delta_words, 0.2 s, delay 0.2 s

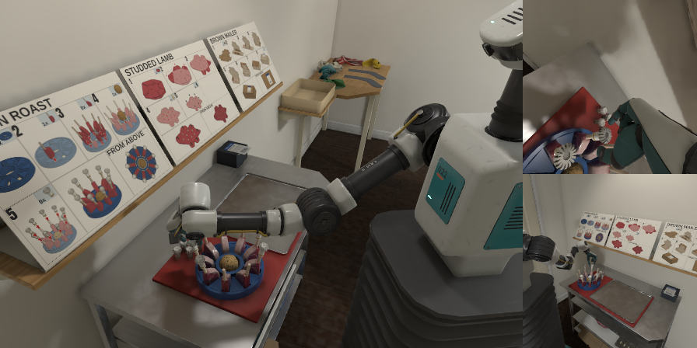R -186 723 750, 31 93 22, -89 20 40, 27, tips 15 17 124, 15 76 125, 7 44 68, -10 41 60, -22 40 55. Base. Camera 884, 2 54 84, 100 -3 0

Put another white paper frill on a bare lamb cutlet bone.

R left 4 up 10 cw 1 close 2t499502500i500499500m500500506r500500504l500500503 B500500500
